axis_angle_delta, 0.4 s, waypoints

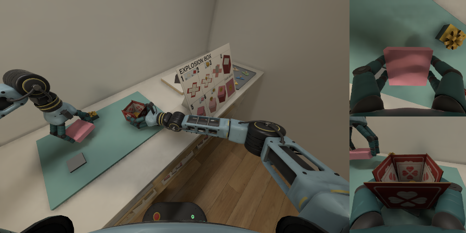R 522 195 847, 34 92 -17, 94 -35 0, 72, tips 19 -42 131, 19 45 132, -19 46 132, -19 -42 132. L 410 407 877, 0 0 -100, 95 -33 0, 78, tips 19 48 131, 19 -47 132, -19 -47 132, -19 48 132. Base. Camera 131 2 1281, 66 0 -75, 0 -100 0

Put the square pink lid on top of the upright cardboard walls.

right position: 0.0 0.0 0.0; rotation: -0.14 -0.95 0.28 0.1; gripper: 5.7; thumb: 0.0 0.9 0.0; index: 0.0 -1.6 0.0; middle: 0.0 -2.1 -0.1; ring: 0.0 2.3 -0.2
left position: 6.1 -12.8 5.4; rotation: 0.82 -0.35 -0.45 6.5; gripper: 6.4; thumb: 0.0 -0.9 0.1; index: 0.0 1.6 0.0; middle: 0.0 1.6 0.0; ring: 0.0 -1.7 0.0
base: 0.0 0.0 0.0
